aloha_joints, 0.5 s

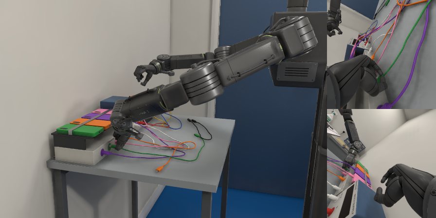R joints 64 35 -66 58 142 -49 -92, 665 -122 1029, 33 54 -77, 17 77 61, 7, tips 15 26 90, 15 53 92, 6 36 62, -9 34 55, -18 33 50. L joints 63 38 -87 59 124 -39 -104, 623 201 843, 41 -3 -91, -1 100 -3, 0, tips 14 -31 91, 16 -46 92, 6 -37 56, -8 -35 50, -18 -34 45. Torso joints 783. Base. Camera 178 1184 1255, 27 -93 -24, -96 -28 1
[1.099, 0.666, -1.523, 1.023, 2.172, -0.679, -1.820, 0.00, 0.014, -0.031, 0.091, 0.016, -0.046, 0.092, 0.006, -0.037, 0.056, -0.008, -0.035, 0.050, -0.018, -0.034, 0.045, 1.125, 0.619, -1.148, 1.021, 2.481, -0.849, -1.606, 0.08, 0.015, 0.026, 0.090, 0.015, 0.053, 0.092, 0.006, 0.036, 0.062, -0.009, 0.034, 0.055, -0.018, 0.033, 0.050, 0.783, 0.000, 0.000, 0.000]

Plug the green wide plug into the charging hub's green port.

[1.087, 0.659, -1.517, 1.012, 2.173, -0.677, -1.832, 0.00, 0.015, -0.035, 0.089, 0.016, -0.043, 0.090, 0.005, -0.037, 0.056, -0.008, -0.035, 0.050, -0.017, -0.034, 0.046, 1.125, 0.619, -1.148, 1.021, 2.481, -0.849, -1.606, 0.08, 0.014, 0.026, 0.091, 0.014, 0.054, 0.092, 0.006, 0.036, 0.062, -0.009, 0.034, 0.055, -0.018, 0.033, 0.049, 0.783, 0.000, 0.000, 0.000]
